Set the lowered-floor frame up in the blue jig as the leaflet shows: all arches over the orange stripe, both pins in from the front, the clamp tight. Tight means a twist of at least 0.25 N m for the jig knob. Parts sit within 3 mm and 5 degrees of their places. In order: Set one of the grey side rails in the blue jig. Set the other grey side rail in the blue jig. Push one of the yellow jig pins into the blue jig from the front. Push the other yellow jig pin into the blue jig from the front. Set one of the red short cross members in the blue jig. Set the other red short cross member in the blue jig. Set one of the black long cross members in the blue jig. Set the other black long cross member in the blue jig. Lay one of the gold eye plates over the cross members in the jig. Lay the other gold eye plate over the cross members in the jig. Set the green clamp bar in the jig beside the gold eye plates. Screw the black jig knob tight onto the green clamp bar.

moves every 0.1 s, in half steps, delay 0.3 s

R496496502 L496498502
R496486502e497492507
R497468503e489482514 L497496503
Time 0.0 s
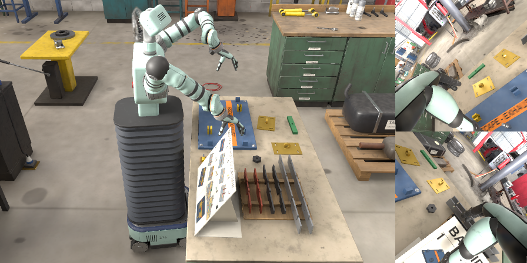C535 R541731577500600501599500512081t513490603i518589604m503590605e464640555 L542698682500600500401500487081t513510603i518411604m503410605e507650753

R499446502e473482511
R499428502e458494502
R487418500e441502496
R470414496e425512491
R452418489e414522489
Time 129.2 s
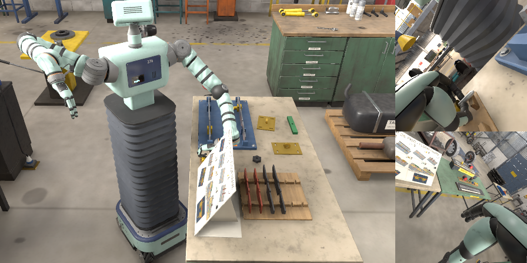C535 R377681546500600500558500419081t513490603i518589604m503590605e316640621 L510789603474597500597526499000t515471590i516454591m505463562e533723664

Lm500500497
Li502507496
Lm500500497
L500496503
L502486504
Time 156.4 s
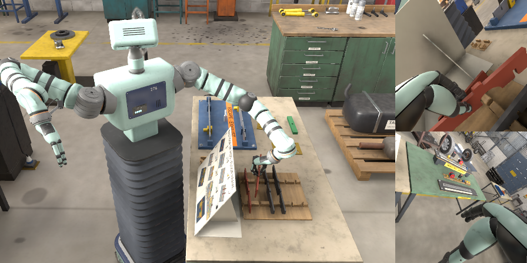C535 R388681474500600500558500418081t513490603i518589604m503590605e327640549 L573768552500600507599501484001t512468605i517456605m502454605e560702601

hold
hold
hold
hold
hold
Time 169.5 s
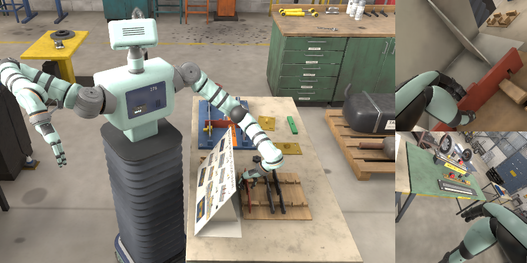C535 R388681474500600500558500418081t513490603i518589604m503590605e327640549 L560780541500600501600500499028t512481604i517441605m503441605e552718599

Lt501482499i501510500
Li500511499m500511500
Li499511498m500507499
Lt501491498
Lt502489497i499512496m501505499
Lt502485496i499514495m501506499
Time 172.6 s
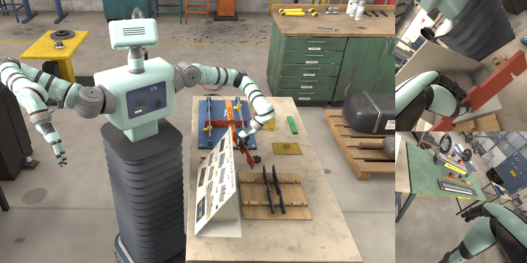C535 R388681474500600500558500418081t513490603i518589604m503590605e327640549 L556751583500600500593500538001t512469605i518457604m504455605e554696655

L488496604502472501500
L490496605502472501500
L490494605502470501500e397520564
L490494605503470500500e390544550
L490498605503470500500e393550534
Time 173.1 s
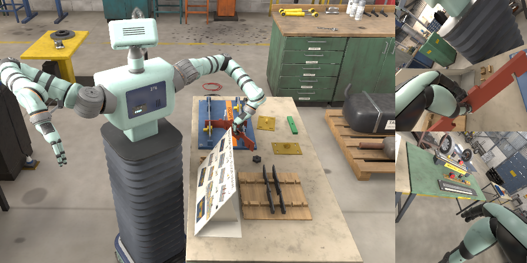C535 R388681475500600500558500418081t513490603i518589604m503590605e327640549 L553751612500600499578501562001t512469605i518457604m504455605e535687681

L491498603502472501500e398550521
L490498602502472501500e407546510
L490498602502470501500e418538503
L490498602502470501500e430530498
L490498602502470501500e446518497
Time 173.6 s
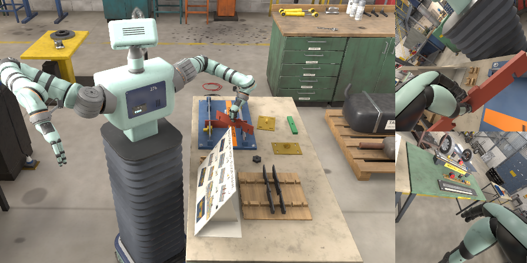C535 R388681475500600500558500418081t513490603i518589604m503590605e327640549 L551751638500600499560501580001t512469605i518457604m504455605e505697694

L488498604503470503500e457514496
L488498604502472501500e467512496
L490500602502472501500
L490500602502470501500e486502499
L489500599503470500500e494510495
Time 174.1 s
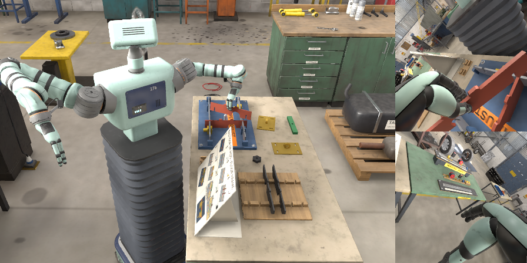C535 R388681475500600500558500418081t513490603i518589604m503590605e327640549 L548751667500600499536501593001t512469605i518457604m504455605e487704693

L488506591503474500500
L490512579502478501500
L493520559502482501500
L495530537502488501500
L497532516
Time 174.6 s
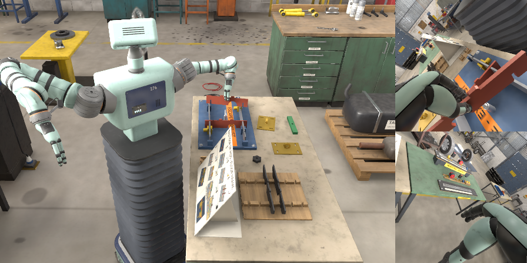C535 R388681475500600500558500418081t513490603i518589604m503590605e327640549 L545752696500600499509501600001t512469605i518457604m504455605e484705693

L499528502
L498514496
hold
hold
hold
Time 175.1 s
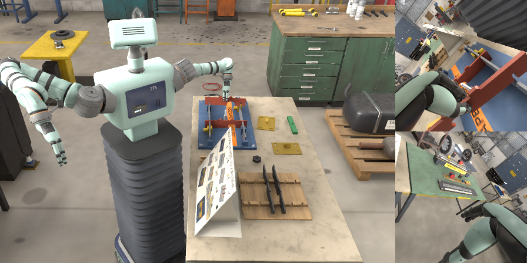C535 R388681475500600500558500418081t513490603i518589604m503590605e327640549 L544760708499600499498501600001t512469605i518457604m504455605e489708692

hold
hold
L501494493
hold
L499494494
hold
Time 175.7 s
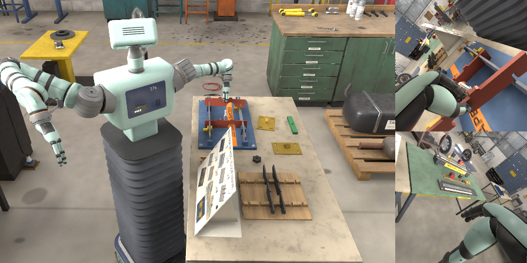C535 R388681475500600500558500418081t513490603i518589604m503590605e327640549 L544761708499600499498501600001t512469605i518457604m504455605e488708691

hold
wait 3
L500498497506494499500
L501502496511490499500
L499502494513492497500
L498502496510494498500
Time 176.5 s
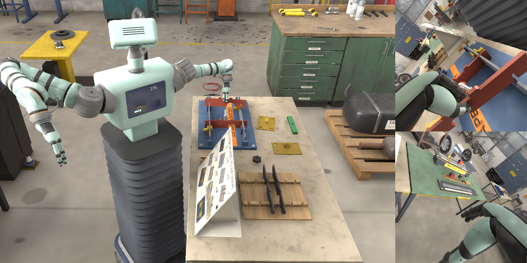C535 R388681475500600500558500418081t513490603i518589604m503590605e327640549 L544761707499600500497500600001t512469605i518457604m504455605e488708691

L500500497506496499500
L500498497504496501500
L501504496503498500500
L500512497
L500522497e507522488
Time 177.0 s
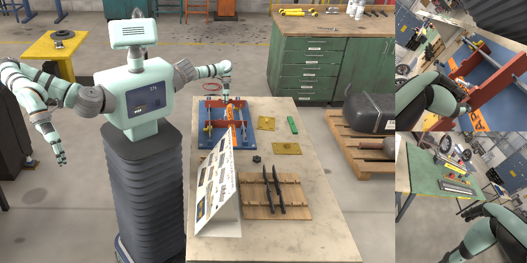C535 R388681475500600500558500418081t513490603i518589604m503590605e327640549 L544764707500600508490492599001t512469605i518457604m504455605e484711690

L500528497
L500532497
L500530497
L500526497
L500522497
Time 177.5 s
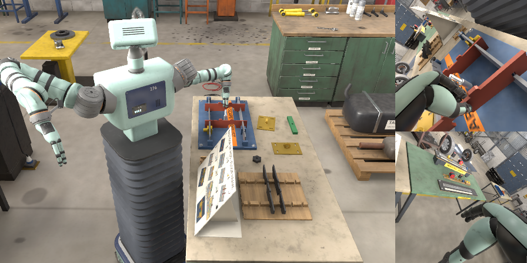C535 R388681475500600500558500418081t513490603i518589604m503590605e327640549 L544770708501600509490491599001t512469605i518457604m504455605e486716687

L500508497
L500498497
hold
hold
L500498497t501496498i499501499m499500500
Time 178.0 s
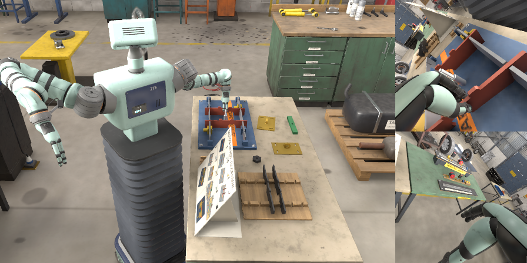C535 R388681475500600500558500418081t513490603i518589604m503590605e327640549 L544777707501600509490491599001t512469605i518457604m504455605e488720685

Lt500499500i500501500m499500500
Lt501500500i500499500m500499500
L501494498t501500500
L501480498t500501500i500498500m500498500
L501464498t500501500i500498500m501498500
L503446500t500505499i500494500m500494500
L510434500t501509499i500488501m500489500
L526428500t501509499i500488501m500490500
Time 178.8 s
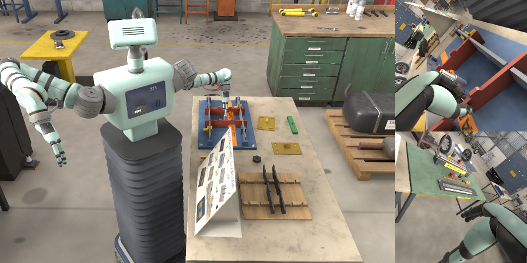C535 R388681475500600500558500418081t513490603i518589604m503590605e327640549 L544776707501600509490491599005t512472605i518455604m503453605e487719685

L542424503m500493500e528458523
L543422504t500502500e532456521
L540422504e531452519
L534428502i500499500e528464513
L527438501e527474509
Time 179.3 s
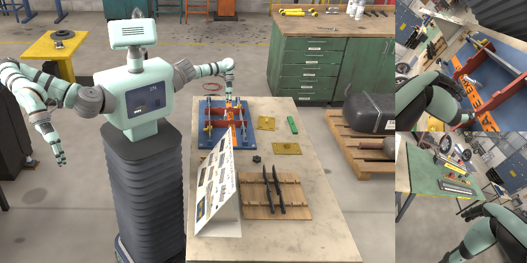C535 R388681475500600500558500418081t513490603i518589604m503590605e327640549 L549758708501600509490491599026t513481604i518442605m504441605e488709691

L520452501e521478506
L516464500e513476506
L508478499e507486503
Le502496501
hold
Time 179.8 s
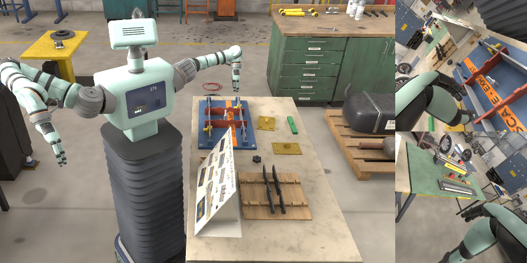C535 R388681475500600500558500418081t513490603i518589604m503590605e327640549 L558740709501600509490491599028t512481605i518440605m504440605e496699695

hold
B503498500
B510494501
L501496493 B515491502
B513492502
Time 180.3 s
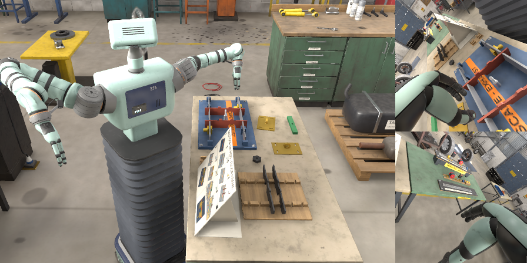C535 R388681475500600500558500418081t513490603i518589604m503590605e327640549 L559738709501600509490491599028t512481605i518440605m504440605e496697695

hold
hold
hold
hold
hold
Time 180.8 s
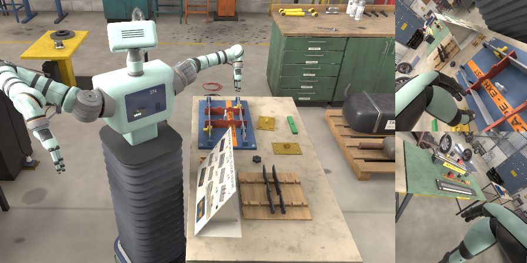C535 R389682466500600501558501419081t513490603i518589604m503590605e328640542 L559737701500600510489490599028t512481605i518440605m504440605e496697689

hold
hold
hold
hold
hold
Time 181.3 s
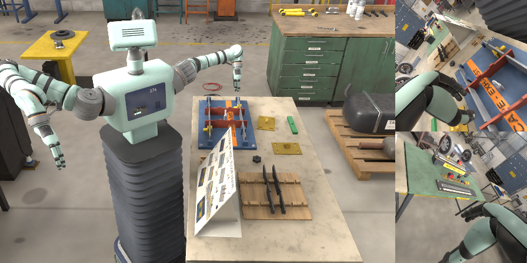C535 R389680470500600499558499419081t513490603i518589604m503590605e328640542 L559739705501600508489492599028t512481605i518440605m504440605e496697689

R500500503 L500502503
R503512500e501514498 L503512500e495490506
R502530494e500536497 L501528496e492492509
R502546491e498554496 L501540493e496510505
R501550493e495562496 L501544496e499520502
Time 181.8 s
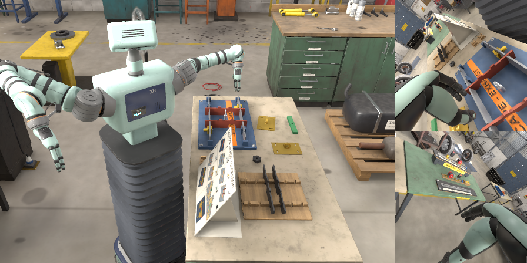C535 R389681468500600500558500419081t513490603i518589604m503590605e328640542 L559738704501600509489491599028t512481605i518440605m504440605e496697689

R501544496e495564496 L500540497e501524498
R501536498e495564496 L498534499e501526498
R500536500e493568492 L500536500e503528497
R500532500e493566492 L501534498e503526497
R500524497e496562492 L501524498e503520497
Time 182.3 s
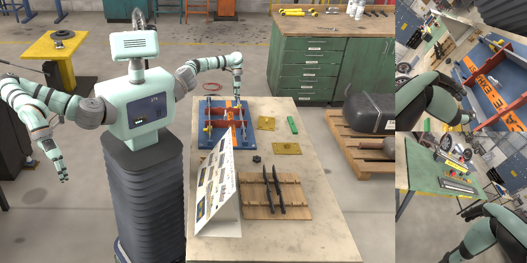C535 R389692468500600500558500419081t513490603i518589604m503590605e327654541 L559749703500600509489491599028t512481605i518440605m504440605e496700690

R500514497e498550493 L500512497e501512498
Re500524497
hold
L500498500
hold
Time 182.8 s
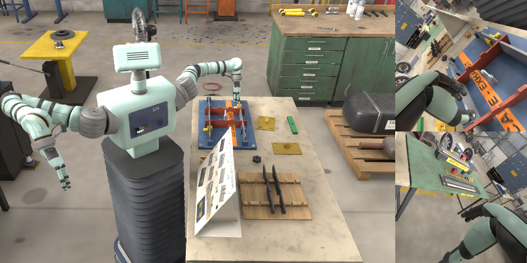C535 R389701468500600500558500419081t513490603i518589604m503590605e326671539 L559758704500600509489491599028t512481605i518440605m504440605e496706689

hold
Le500514500
Le502534494
Le503546490
Le506542489
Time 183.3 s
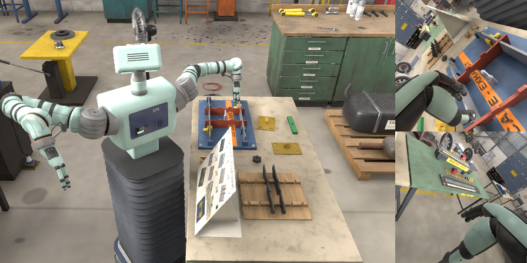C535 R389701468500600500558500419081t513490603i518589604m503590605e326671539 L559758704501600509489491599028t512481605i518440605m504440605e496706689

hold
hold
hold
L508498478500496500500e494516495
L514498457500490500500e491530492
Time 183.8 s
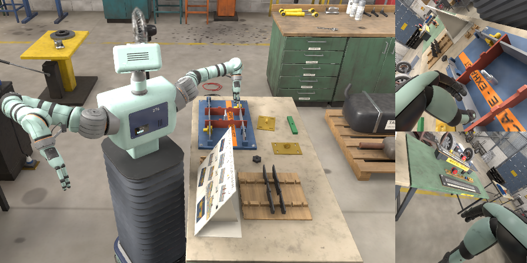C535 R389701468500600500558500419081t513490603i518589604m503590605e326671539 L559758704501600509489491599028t512481605i518440605m504440605e497715688

L518498440500484500500e488532493
R500498497 L525496425497480500500e486528492
L528496412497478500500e489528491
L529498403497476500500e493530489
L531498401497476500500e497530487
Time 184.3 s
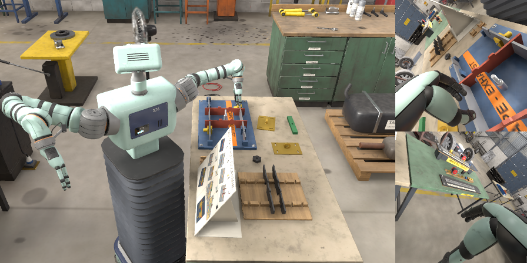C535 R389701468500600500558500419081t513490603i518589604m503590605e326671539 L561758698500600509484491598028t512481605i518440605m504440605e495720686

L532498400496476499500
L534498401497474497500
L534500401498474499500
L532500400497476500500e523526485
L532498400496476499500e529526483
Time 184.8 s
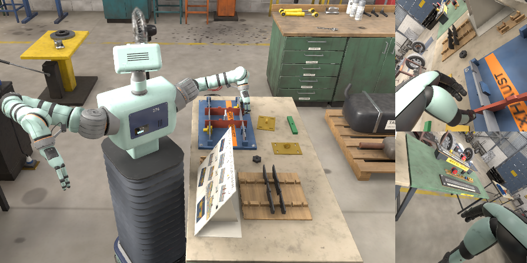C535 R389701468500600500558500419081t513490603i518589604m503590605e326671539 L569758670498600507461492592028t512481605i518440605m504440605e494727683

L532496400497474497500e534522484
L532496400498476499500e541518484
L532498400498476499500e548514482
L529498400497474497500e550512479
L525498399497474497500e554512474
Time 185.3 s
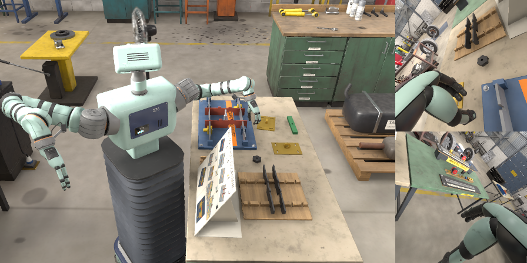C535 R389701468500600500558500419081t513490603i518589604m503590605e326671539 L577758646497600506442494581028t512481605i518440605m504440605e501733680

L520498398498476499500e561508472
L519498397498474499500e565506467
L516498397498474499500e570504461
L513498398497474497500e573500454
L513498398497474497500e576498443
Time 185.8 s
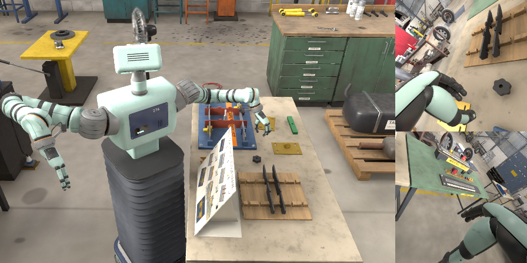C535 R389701468500600500558500419081t513490603i518589604m503590605e326671539 L585758615497600504422495563028t512481605i518440605m504440605e517736673

L513498398498474499500e578496435
L515498399500474497500e577496426
L515498399500474497500e572498417
L515498399498474499500e564502405
L512498399498476499500e553508396
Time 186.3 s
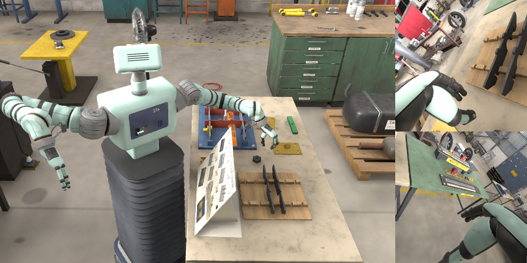C535 R389701468500600500558500419081t513490603i518589604m503590605e326671539 L589758587497600502409497541028t512481605i518440605m504440605e537735659

L512500399498476499500e541514389
L514504400498474499500e527518383
L511510404500474497500
L507522421500480497500
L507534444500486497500
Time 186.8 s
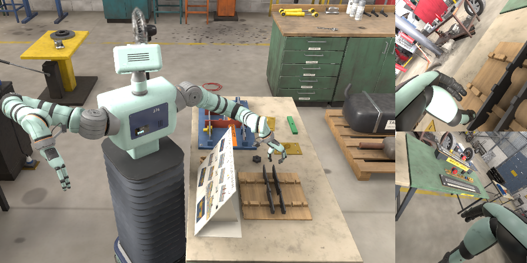C535 R389701468500600500558500419081t513490603i518589604m503590605e326671539 L593758559498600501402498518028t512481605i518440605m504440605e554737632

L503540474
L499538494
L499522504
hold
hold
